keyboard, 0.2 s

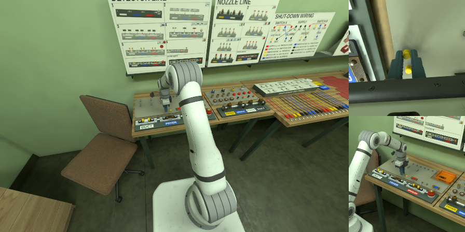R -66 611 660, 0 100 0, -20 0 98, 13. Camera 627, 0 72 69, 100 0 0

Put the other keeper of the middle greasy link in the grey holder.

> f8 x13
